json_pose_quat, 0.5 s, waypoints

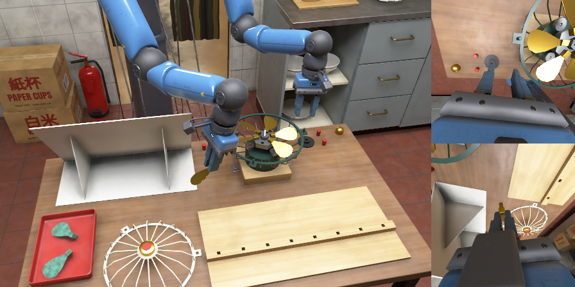R 575 -193 175, -11 -19 -97, 99 -15 -9, 11. L 546 199 148, 7 -12 -99, -56 -83 6, 38. Base. Camera 1167 -622 901, -60 45 -67, 61 80 -1
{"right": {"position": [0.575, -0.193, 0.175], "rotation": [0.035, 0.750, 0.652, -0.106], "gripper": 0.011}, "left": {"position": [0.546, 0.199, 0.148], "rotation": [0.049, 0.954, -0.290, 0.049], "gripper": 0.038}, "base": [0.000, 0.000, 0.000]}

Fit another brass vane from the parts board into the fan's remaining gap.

{"right": {"position": [0.568, -0.037, 0.195], "rotation": [0.193, 0.557, 0.800, -0.116], "gripper": 0.000}, "left": {"position": [0.547, 0.231, 0.042], "rotation": [0.002, 0.971, -0.239, 0.002]}}
